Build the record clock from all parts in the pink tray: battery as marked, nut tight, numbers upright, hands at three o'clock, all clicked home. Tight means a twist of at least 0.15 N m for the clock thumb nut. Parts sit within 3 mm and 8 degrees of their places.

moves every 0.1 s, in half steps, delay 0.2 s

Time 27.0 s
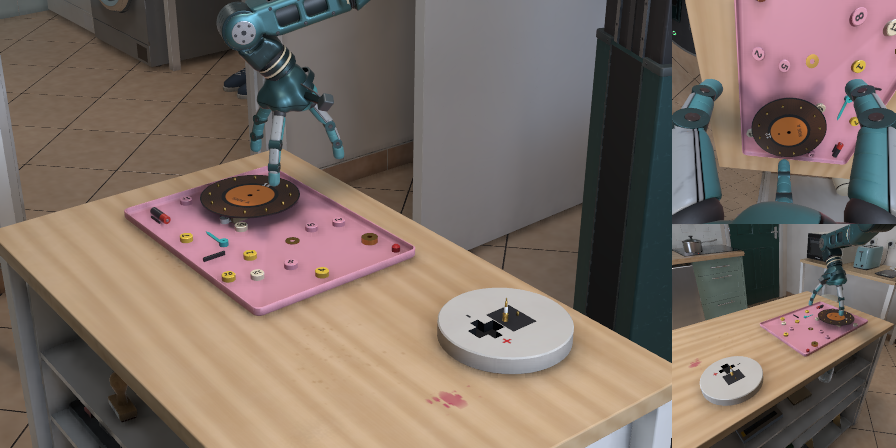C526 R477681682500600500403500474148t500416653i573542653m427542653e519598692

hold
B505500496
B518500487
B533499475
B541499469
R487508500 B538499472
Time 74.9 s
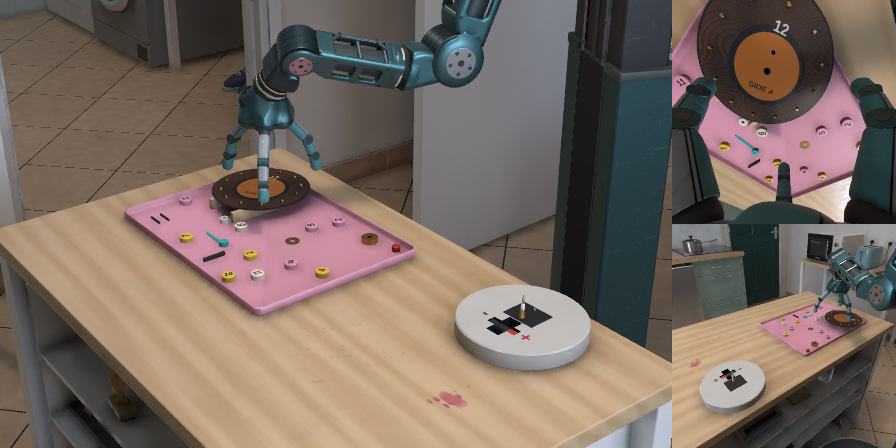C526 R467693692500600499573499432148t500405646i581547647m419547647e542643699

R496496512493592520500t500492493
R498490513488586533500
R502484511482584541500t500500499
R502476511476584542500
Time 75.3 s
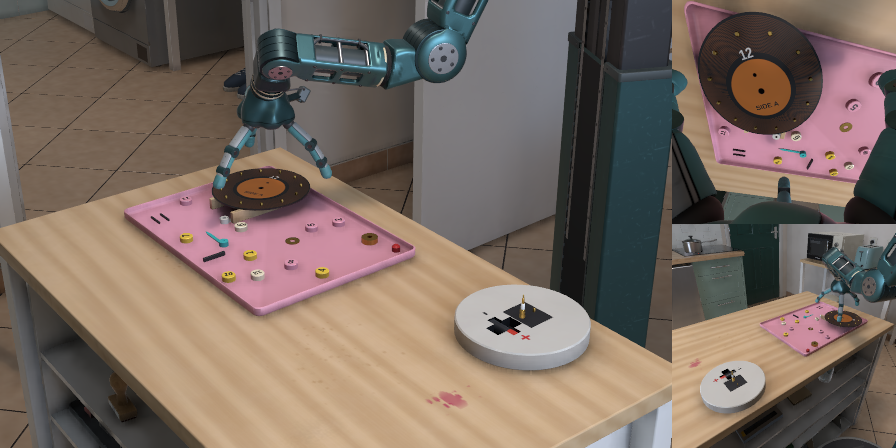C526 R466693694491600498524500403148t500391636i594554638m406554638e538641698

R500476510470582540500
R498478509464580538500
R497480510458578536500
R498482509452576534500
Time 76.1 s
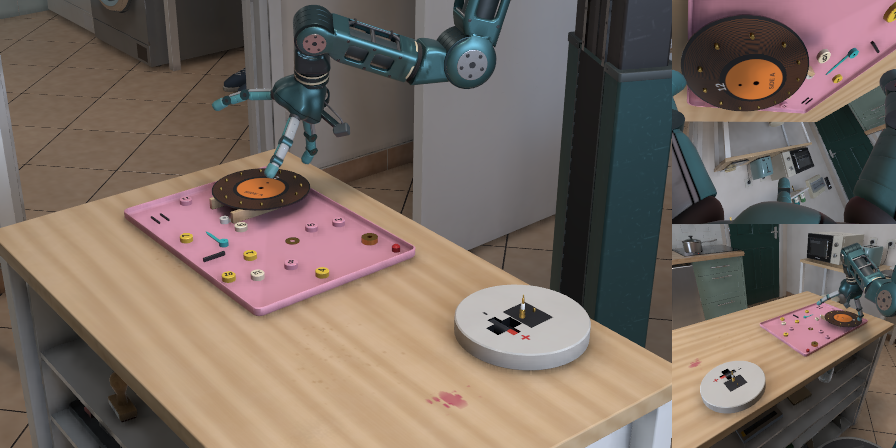C526 R464684698435576494434440454148t500391635i594554638m406554637e552647705

R495502506439572492500
R495506506439572485500
R494510508443574476500
R494514508449574465500
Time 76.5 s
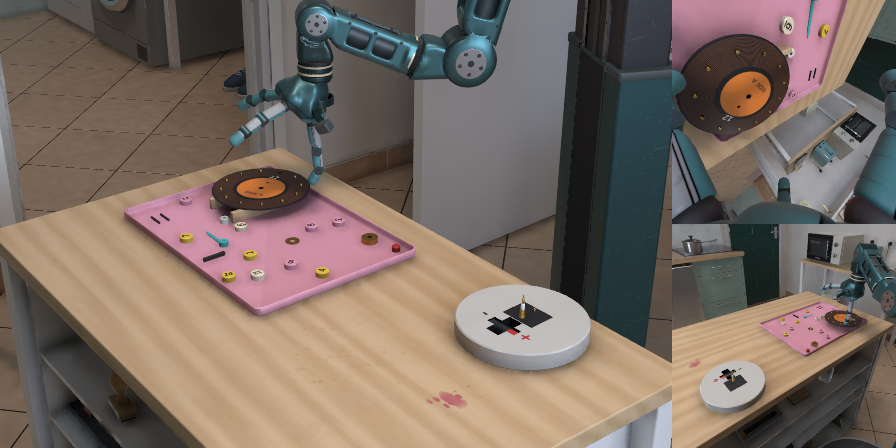C526 R463684700435576496425437520148t500391635i594554638m406554637e551646707

R494518505456572455500
R492524504462572450500
R492528504473574445500
R492530504480574443500
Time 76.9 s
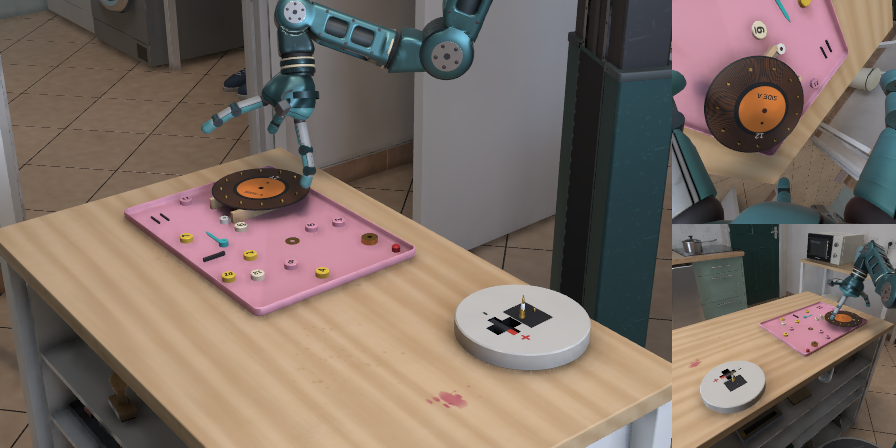C526 R463688701458591498437473573148t500391635i594554638m406554637e540643710

R494532505487576443500
R495530506492568450500
R498518503497542470500
hold
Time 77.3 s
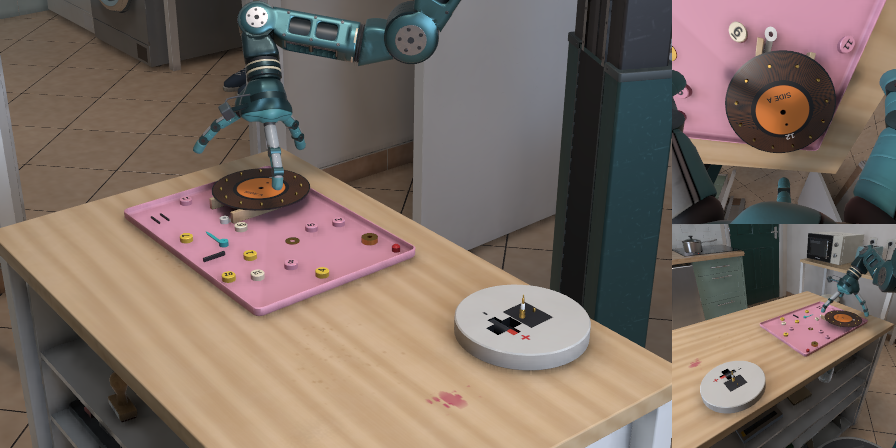C526 R462695702496600500478499597148t500391635i594554638m406554637e526636713

hold
hold
hold
R501512506t500504504i496498502m504498502
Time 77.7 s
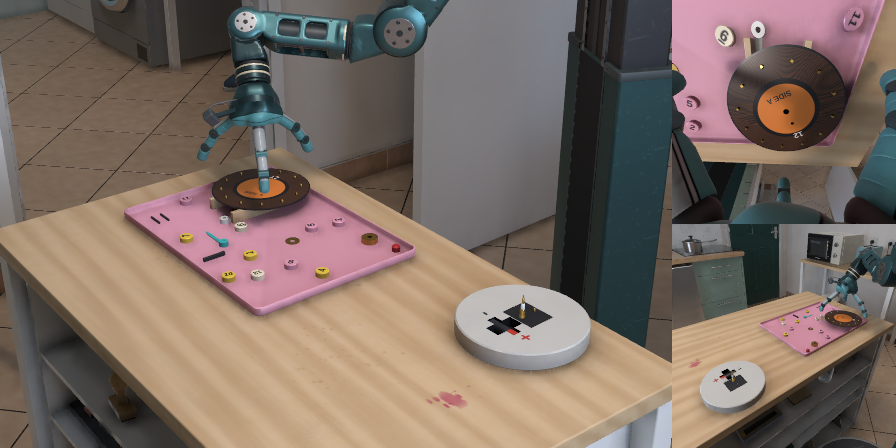C526 R462695702500600500484500599148t500391635i594554638m406554637e525635713

R503524510t500505505i495497503m505497503
R504534508t500505505i495497503m505497503
R502536504t500501500i499499501m501499501
R502532501t500504502i494496504m506496504
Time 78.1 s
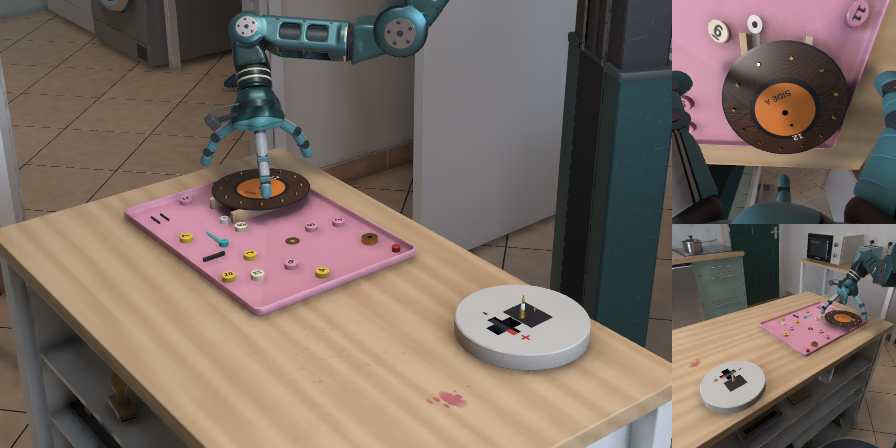C526 R463698704500600500484500599148t500395639i590552640m410552640e525635713

R500526500t500502501i499499501m502499501
R500518500t500504503i495497503m505497503
R499512502t500500501i501501499m499501499
hold
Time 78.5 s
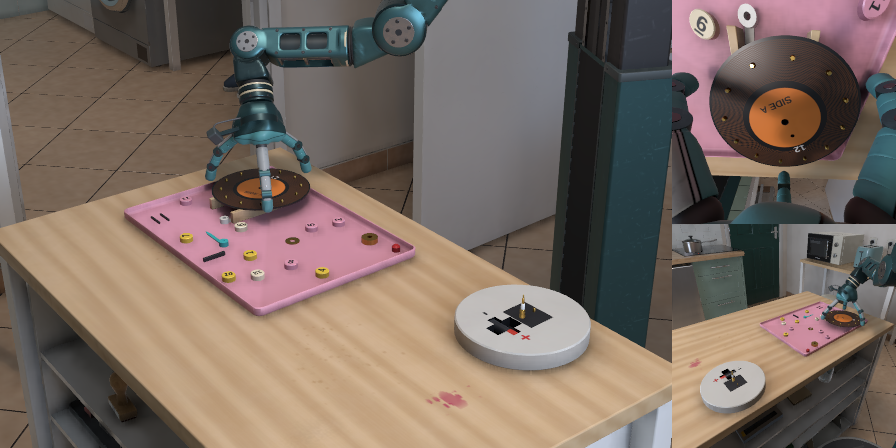C526 R463705704500600500484500599148t500399641i586550643m414550642e524635713

R500502500
hold
hold
Rt500507505i496498504m504498504
Rt500513508i491495507m509495507
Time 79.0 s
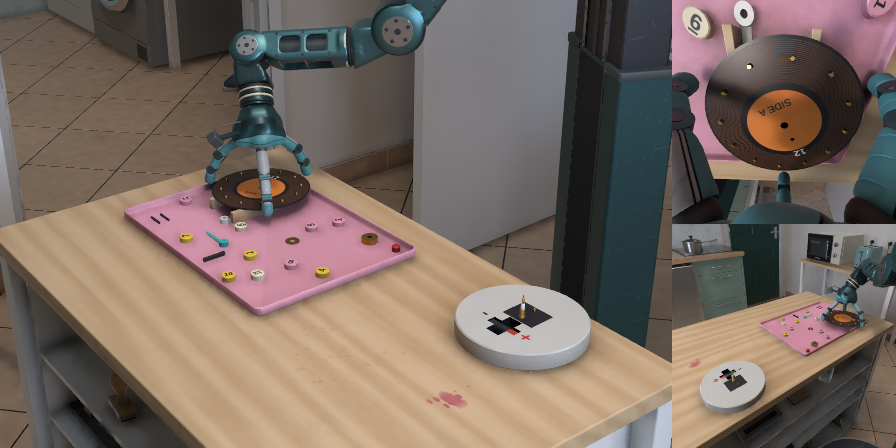C526 R463706704500600500484500599148t500399642i587550642m413550642e524634714

Rt500513508i490494508m510494508
Rt500510506i489494507m511494507
Rt500498498i497498501m503498501
Rt500503500i490494504m509495504
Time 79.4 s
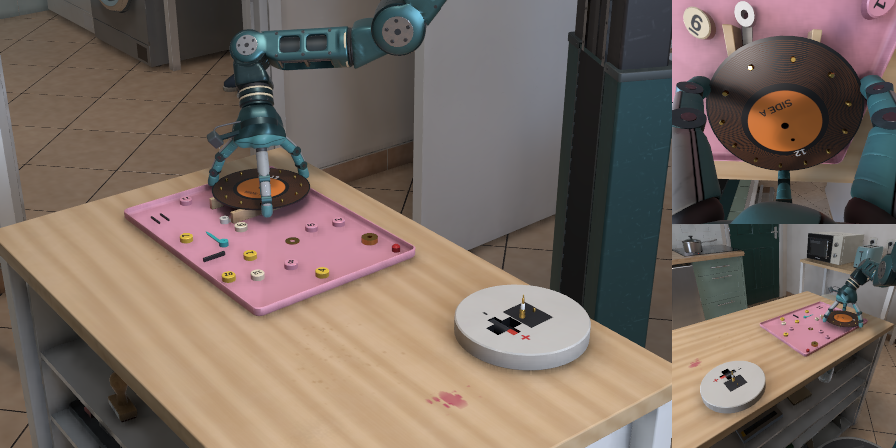C526 R463706704500600500484500599148t500409649i582547647m418547647e524634714

Rt500509502i483490506m516491506
Rt500512504i482490507m517490507
R500500500
hold
hold
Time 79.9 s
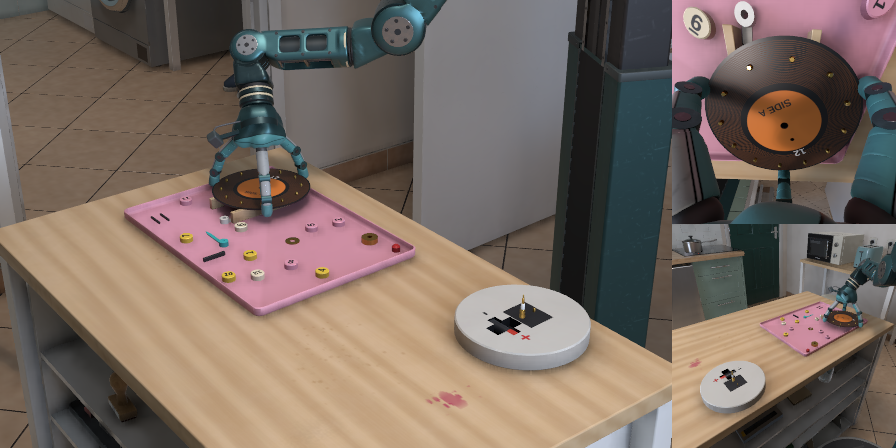C526 R463706704500600500484500599148t500409648i580546647m419547647e524634713

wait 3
R500496500
R500488500500500503500
R500470500500500517500
R503454500498498533500
R508442499500488544500
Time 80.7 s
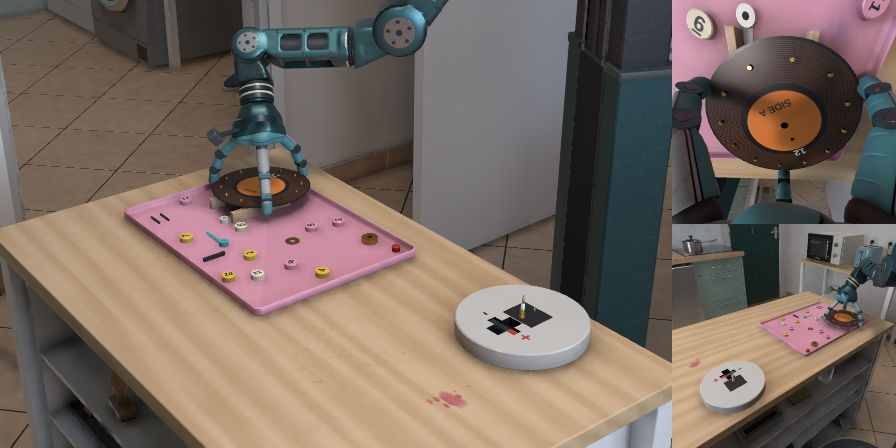C526 R463704704498600500484499599148t500409648i580546647m419547647e525635713

R508438499504474545500
R508442496511460543500
R506448495517450537500
R509452492522446534500
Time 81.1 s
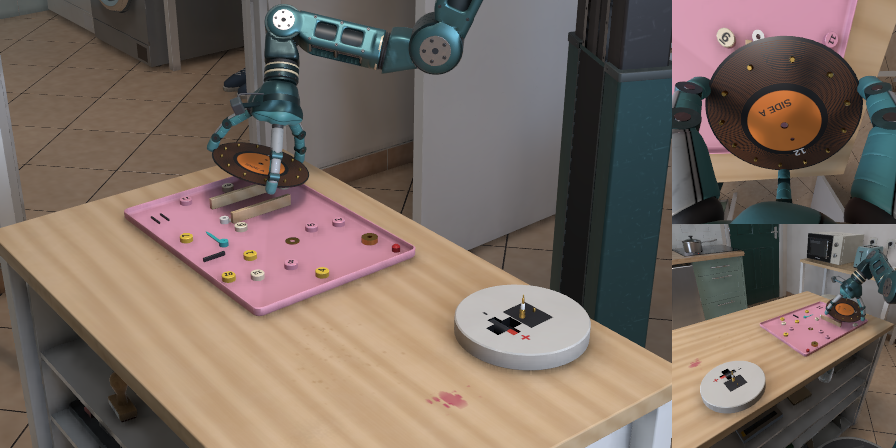C526 R463691704465594499470490595148t500409648i580546647m419547647e542644712

R511454488525446533500
R516458485528448533500
R520464483531448533500
R520470480533448529500
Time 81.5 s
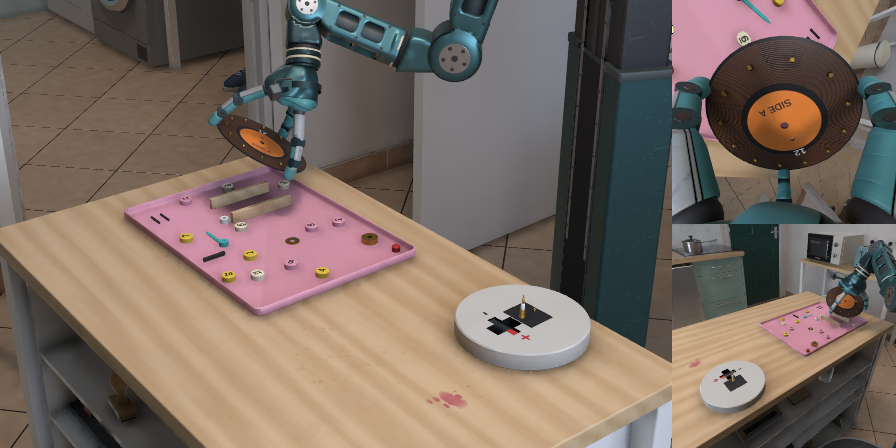C526 R465682702447585497445468577148t500409648i580546647m419547647e548645710

R521476478534448528500
R521482475537450524500t500511504i484491506m516489506
R525488473539450524500m516489506
R526492472542450521500m516490506
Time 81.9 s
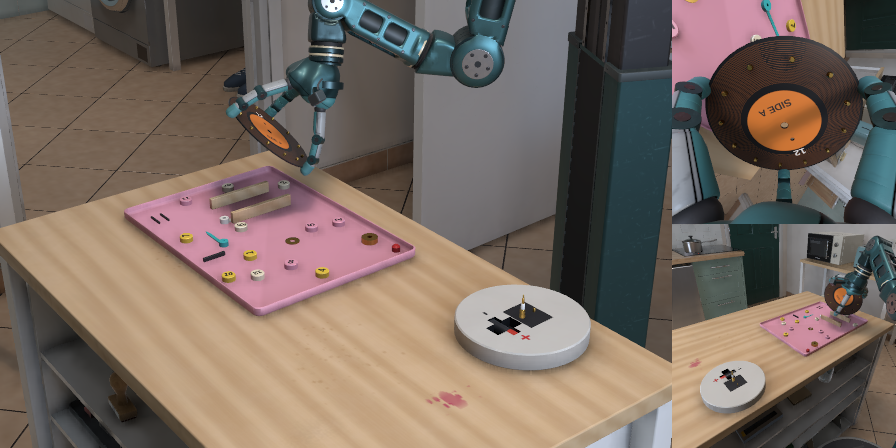C526 R468676698432573493432440543148t500409648i580546647m419547647e556647708

R526494472543450519500t500512504m515490506
R526496472544450515500m515490506
R526498472545450510500m515490506
R524500471546452509500m515489507
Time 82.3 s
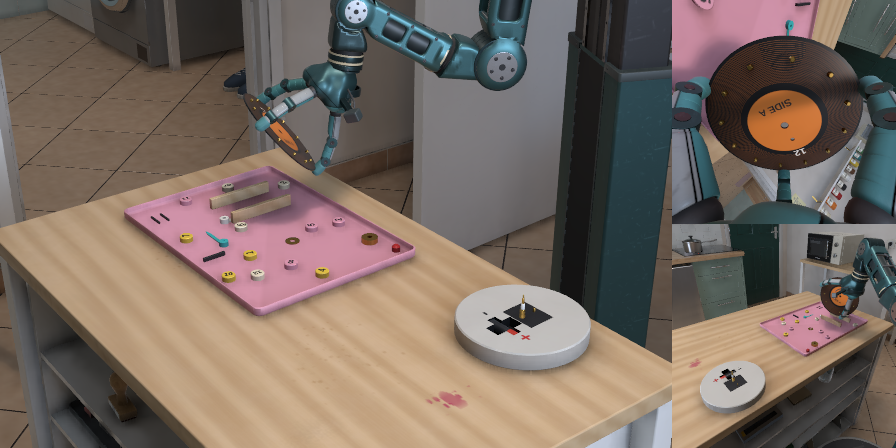C526 R474674691425565487436424492148t500409648i580546647m420546647e566649707

R524500471545450506500m515489507
R527504470545450503500m515489507
R527504470544450500500m516489507
R526506467544450498500m516489507
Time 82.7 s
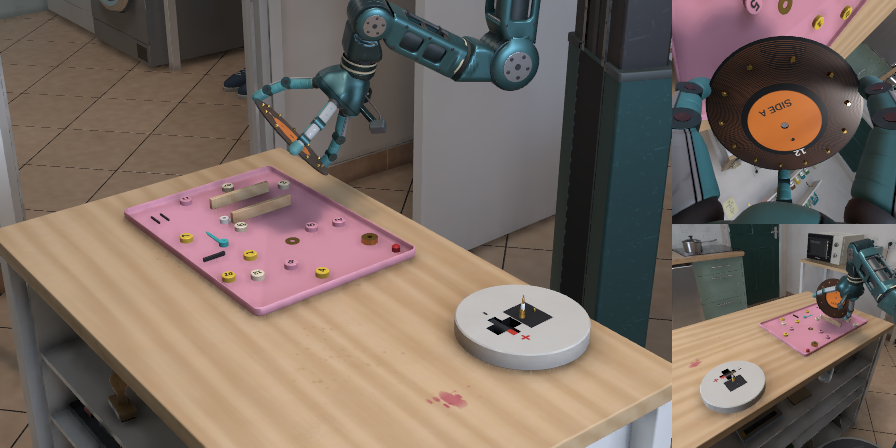C526 R479674686427566482448429452148t500409648i580546647m419547647e569649707

R526508467544448495500m515489506
R524512468542448491500m515489506
R525512469540446490500m515489506
R525514469539446487500m515489506
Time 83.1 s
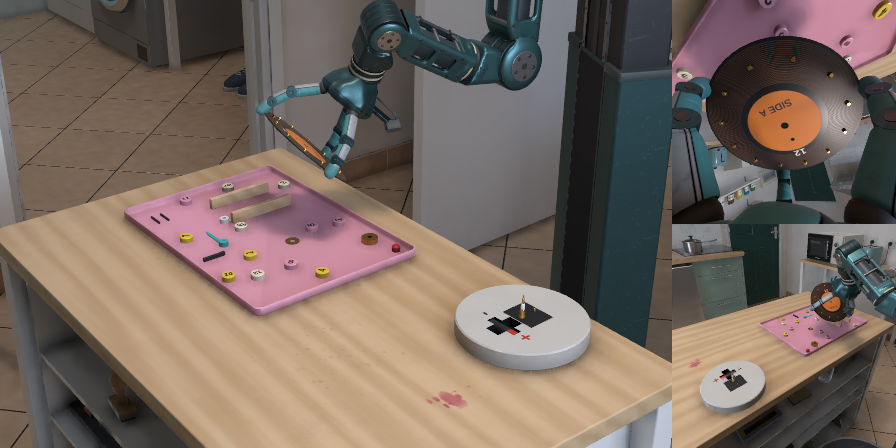C526 R485676678437575479474454415148t500409648i580546647m420546647e570649707

R526516467538446486500m515489507
R525518466535446483500m515489507
R525518466535444483500m515489507
R525516466532442484500m515489506
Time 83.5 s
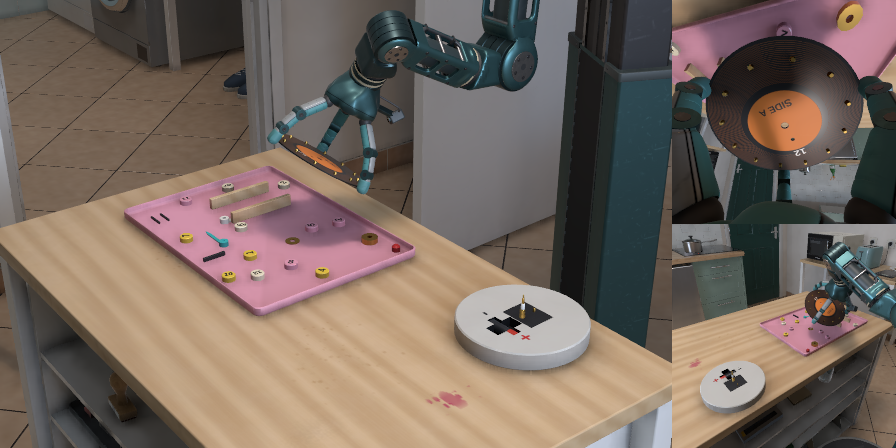C526 R490679672452585479503478403148t500409648i580546647m420546647e568649705

R529516464529440484500m515489506
R529518464528438486500m515489506
R530518463525438486500m515489506
R530518463523438485500i484490507m515489507
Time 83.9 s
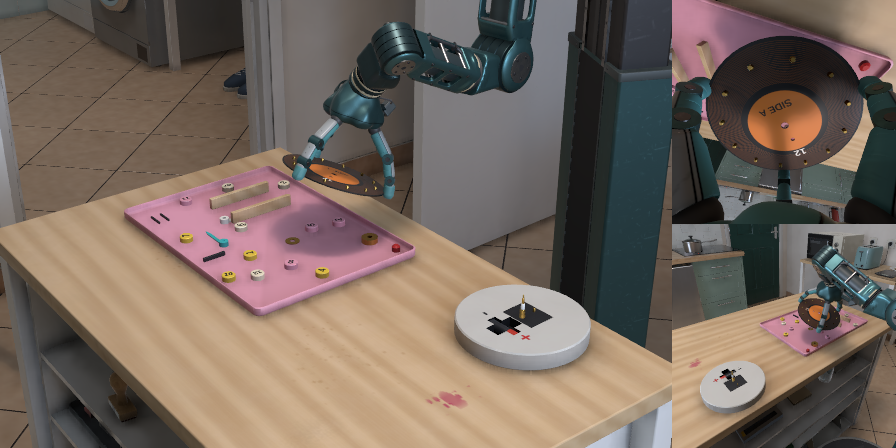C526 R497684664472595484546499411148t500409648i580546647m420546647e566648703

R531518461523438482500i484490507m515489507
R531520461523438482500i485490507m515489507
R532522459521438481500m515489506
R535518456516438485500m515489506
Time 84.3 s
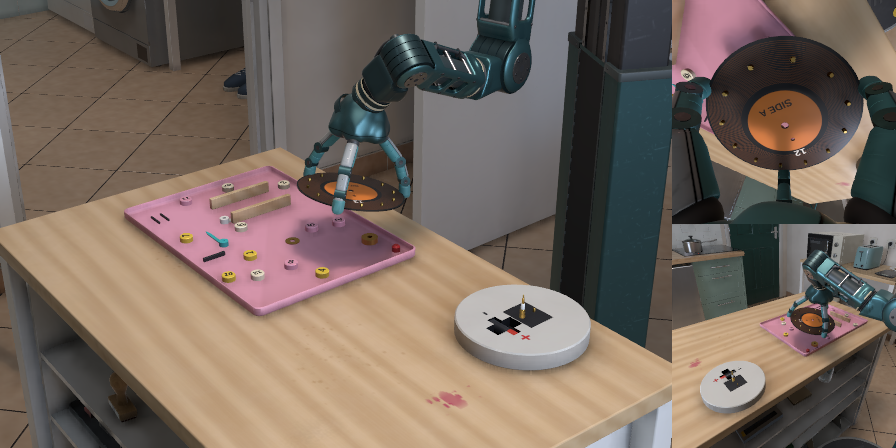C526 R504688657489599492580504440148t500409648i581547647m420546647e565648700

R539512454512436487500m515489506
R543506452508434493500m515490506
R544502450502432497500m515490506
R546500447498432499500m515490506
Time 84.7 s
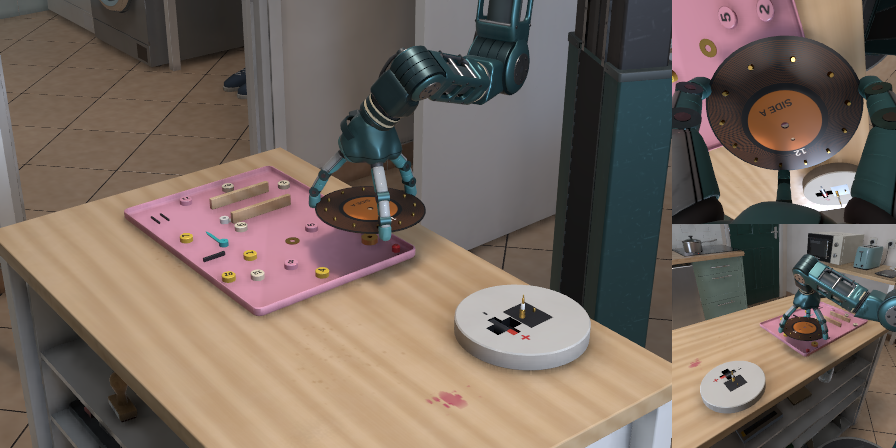C526 R510691649500600500597500476148t500409648i581547647m420546647e564648698

R549500444497432500500m515490506
R552500439497432500500m515490506
R557500435498432499500m515490506
R562498429500432500500m515490506
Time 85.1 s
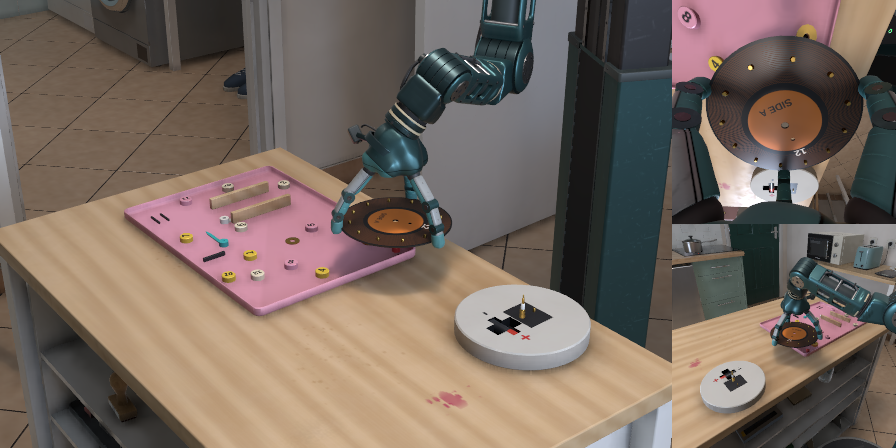C526 R520691638500600500597500524148t500409648i581547647m420546647e567648699

R566498424500434500500m515490506
R570500418498436499500m515490506
R574500416498440499500t500512504i485491506m515490506
R577500412498448499500i485491506m515490507
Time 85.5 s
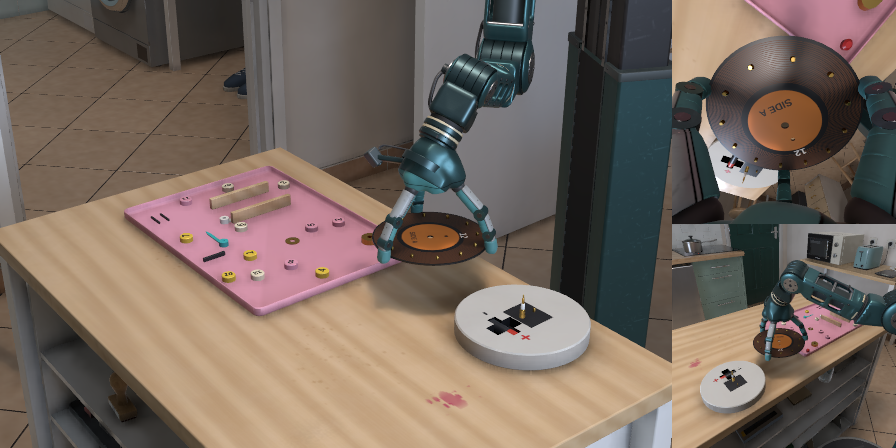C526 R535691621500600500571500571148t500409648i581547647m420546647e567648694

R577498412498454499500i485491506m515490507
R575498411498462499500i485491506m515490507
R574500413498468499500i485491506m515489507
R566512424498476499500m515490506
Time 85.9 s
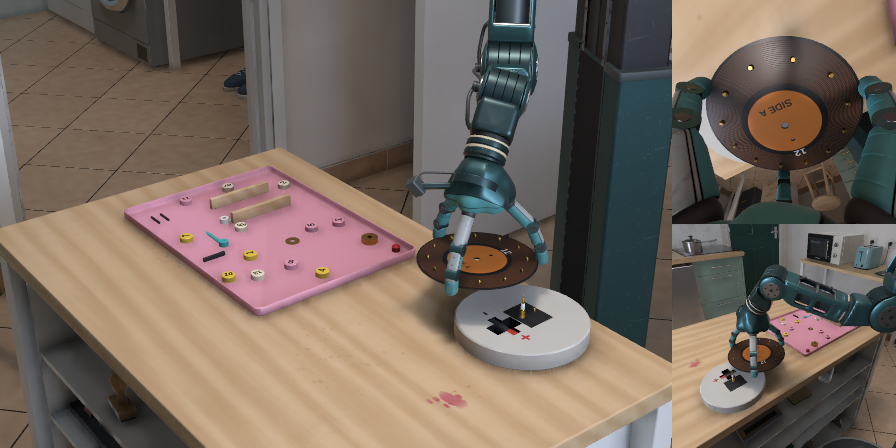C526 R551691603499600500543500590148t500410648i581547647m419547647e568645683

R553522442498484499500m515490506
R529518467498492499500m515490506
Rm515490506
R500500500m515490506
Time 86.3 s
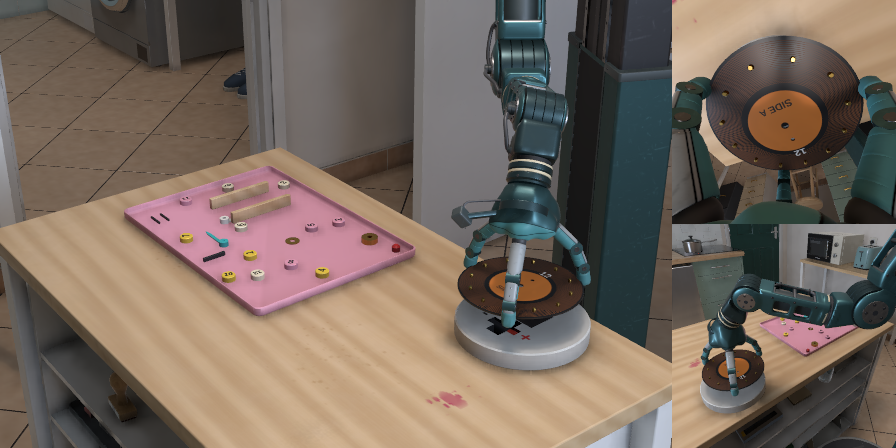C526 R562694590500600500531500595148t500410648i581547647m420546647e570641673

R499498502500500500500m515490506
Rm515490506
Rm515490506
Rm515490506
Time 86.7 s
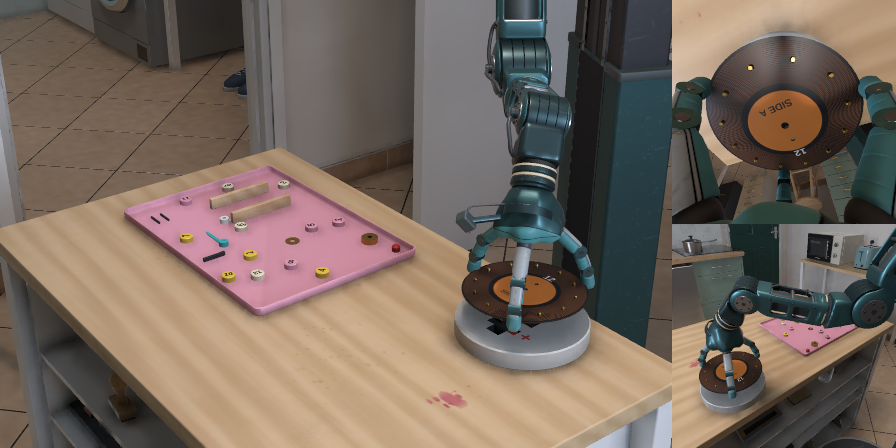C526 R562694590500600500530500595148t500410648i581547647m420546647e570641673

R499504502m515490506
R497508500i485491506m515490506
R497514500m515490507
R500516500
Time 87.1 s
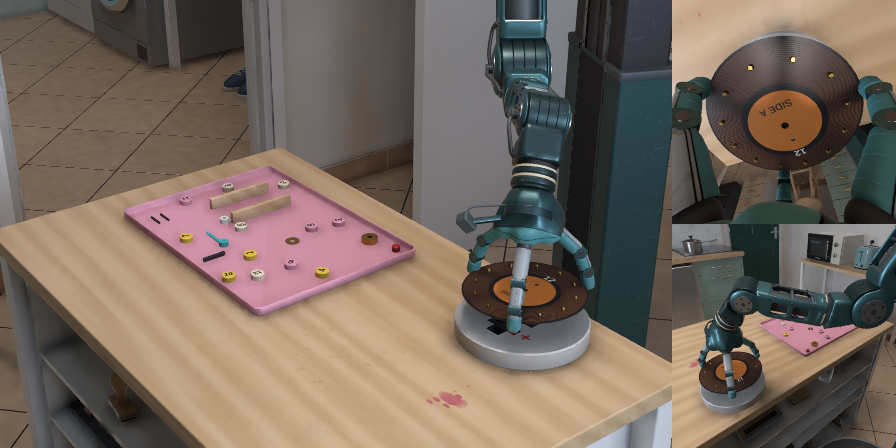C526 R561695590500600500530500595148t500410648i581547647m420546647e570641673

R502520501
R500520500
R500518500
R500516500
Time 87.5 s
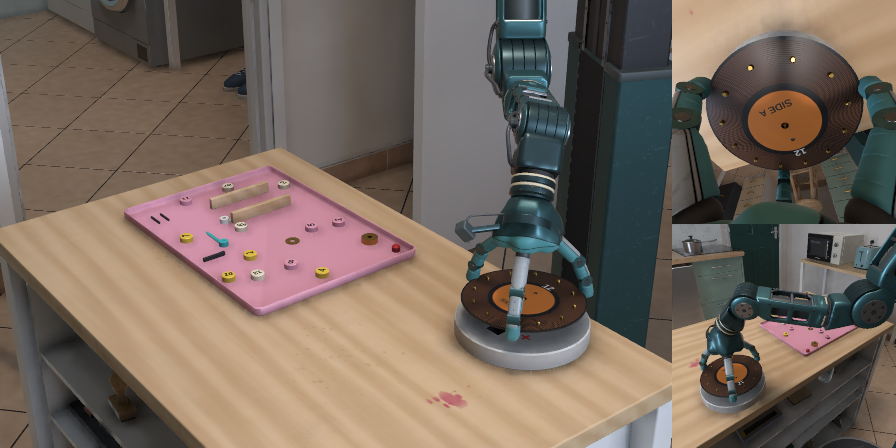C526 R561698590500600500530500595148t500410648i581547647m419547647e570641673

R500514500
R500514500
R500510500
R500506500
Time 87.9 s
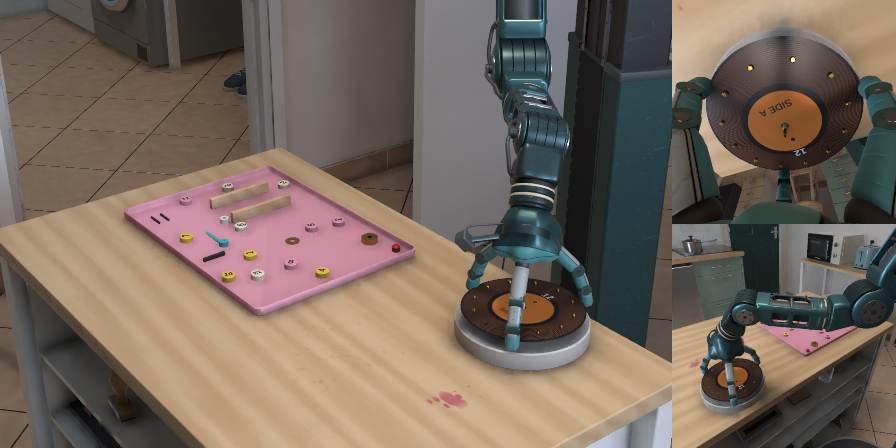C526 R561702590500600500530500595148t500410648i581547647m419547647e570641673

R500502500
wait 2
Rt500506503i493496504m508495504
Rt500501500i500500501m500500501
Rt500499499i501500499m499500499
Rt500498499i501500499m499501499
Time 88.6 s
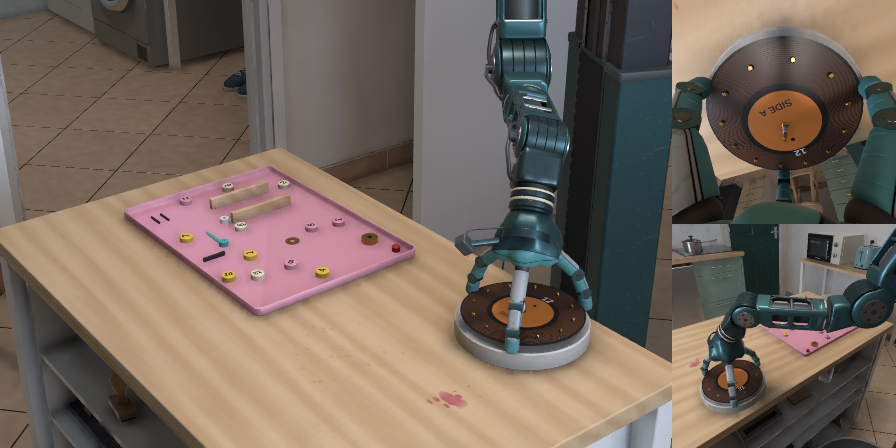C526 R561703590500600500530501595148t500409648i581547647m419547647e570641673

Rt500498498i501501498m498501498
Rt500497498i502501498m497502498
Rt500492494i506503495m494503495
Rt500492495
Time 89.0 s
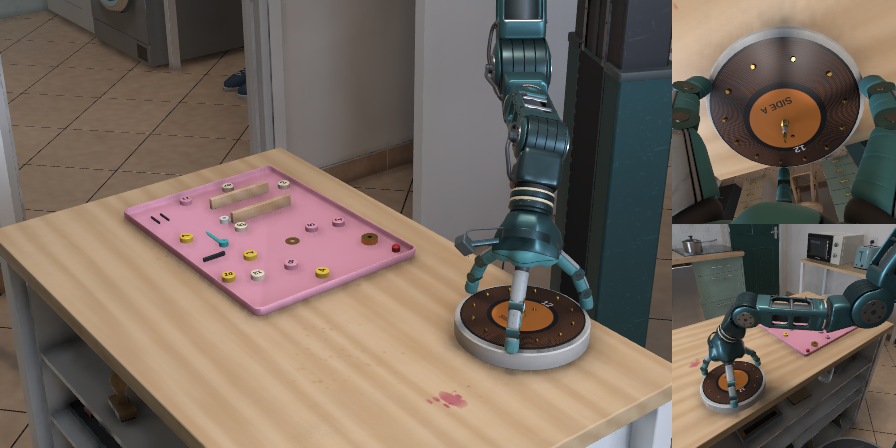C526 R561703590500600500530500595148t500407646i583548645m417548645e570641673

hold
Rt500497499
Rm499501499
hold
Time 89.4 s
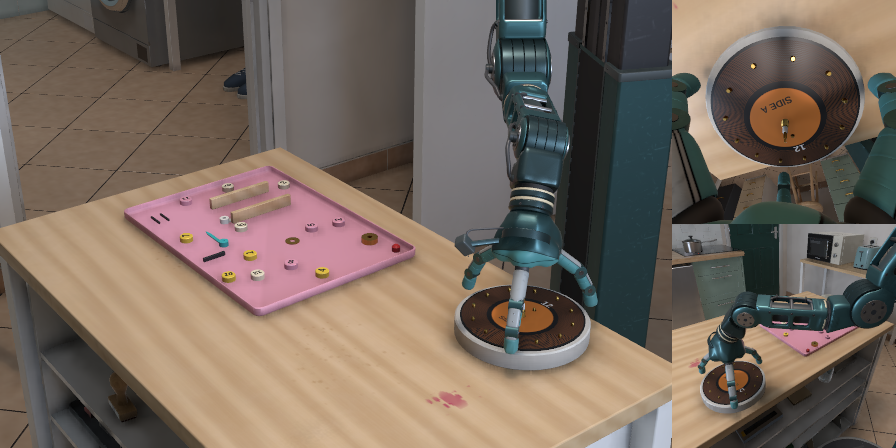C526 R561703590500600500530500595148t500398641i588551641m412551641e570641673

R500498500i501500500
R500494500
R500486500
R500478500
R499472502
R499466502
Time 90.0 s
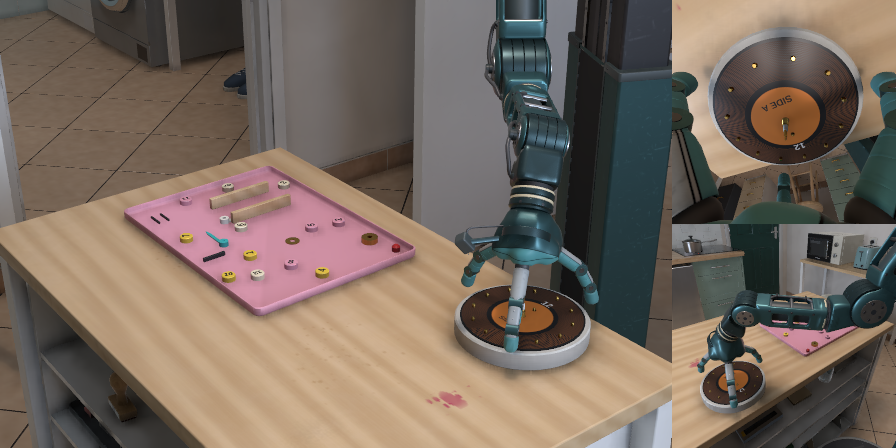C526 R561701590500600500530500595148t500398641i589551641m412551641e570641673

R500470500
R500484500
hold
hold
